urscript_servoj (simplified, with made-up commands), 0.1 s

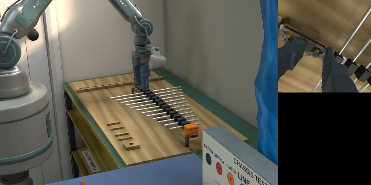R joints -5 38 104 0 38 165, 572 47 91, 0 0 -100, 33 -94 0, 37. Torso joints 147. Base. Camera 177 -1748 707, 19 92 -33, 97 -22 -5
servoj([-0.0872, 0.6555, 1.8202, 0.0005, 0.6633, 2.8868])
rq_move(151)
set_torso([0.147])
set_base([0.000, 0.000, 0.0000])

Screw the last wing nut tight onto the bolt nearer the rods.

servoj([-0.0899, 0.6539, 1.8237, -0.0078, 0.6601, 2.8935])
rq_move(128)
